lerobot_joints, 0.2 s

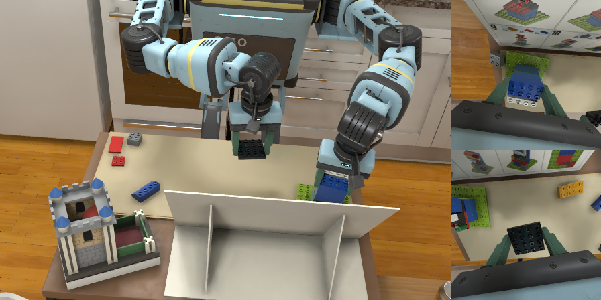R joints 118 4 -81 71 88 -100 58, 544 19 138, -1 0 -100, 16 -99 0, 63. L joints 127 21 -105 52 112 -95 21, 624 207 120, -19 -6 -98, -14 -99 8, 63. Torso joints 403. Base. Camera 1503 -28 956, -76 -1 -65, -6 100 5
{"right_j1.pos": 118.2, "right_j2.pos": 4.1, "right_j3.pos": -80.6, "right_j4.pos": 70.8, "right_j5.pos": 88.3, "right_j6.pos": -99.6, "right_j7.pos": 57.6, "right_grip.pos": 57, "left_j1.pos": 126.8, "left_j2.pos": 21.0, "left_j3.pos": -104.7, "left_j4.pos": 51.9, "left_j5.pos": 112.2, "left_j6.pos": -94.9, "left_j7.pos": 20.9, "left_grip.pos": 57, "t1.pos": 403.0, "forward.pos": 0.0, "left.pos": 0.0, "turn_left.pos": 0.0}

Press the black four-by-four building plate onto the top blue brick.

{"right_j1.pos": 117.5, "right_j2.pos": 4.2, "right_j3.pos": -80.9, "right_j4.pos": 71.1, "right_j5.pos": 87.8, "right_j6.pos": -99.1, "right_j7.pos": 57.6, "right_grip.pos": 48, "left_j1.pos": 126.6, "left_j2.pos": 20.8, "left_j3.pos": -104.9, "left_j4.pos": 51.8, "left_j5.pos": 112.0, "left_j6.pos": -94.8, "left_j7.pos": 20.9, "left_grip.pos": 40, "t1.pos": 402.8, "forward.pos": 0.0, "left.pos": 0.0, "turn_left.pos": 0.0}
